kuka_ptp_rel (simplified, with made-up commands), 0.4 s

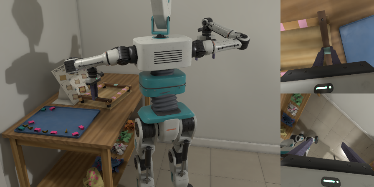R joints 51 93 -28 119 -76 109 -151, 310 -429 1077, 0 0 -100, 0 -100 0, 128. L joints 53 74 -70 105 76 -77 -96, 397 400 829, 0 0 -100, -79 61 0, 25. Torso joints 392. Base. Camera -1529 538 1623, 90 -23 -38, -25 -97 -3

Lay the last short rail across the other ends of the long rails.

R: PTP_REL {A1 0.01, A2 -0.08, A3 0.03, A4 -0.01, A5 -0.03, A6 0.07, A7 0.05}
L: PTP_REL {A1 -0.63, A2 -0.43, A3 -0.29, A4 -0.67, A5 -0.50, A6 0.84, A7 -0.12}
L: GRIP(0.8)
